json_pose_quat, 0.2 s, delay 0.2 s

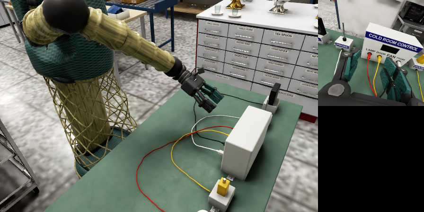R 837 6 1009, 87 1 -49, 1 -100 -1, 60. Camera 1130 -725 1583, -50 62 -60, 81 59 -6
{"arm": {"position": [0.837, 0.006, 1.009], "rotation": [0.008, -0.863, -0.001, -0.506], "gripper": 0.060}}

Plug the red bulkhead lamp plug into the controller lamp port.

{"arm": {"position": [0.801, 0.005, 1.042], "rotation": [0.004, -0.874, -0.004, -0.486]}}
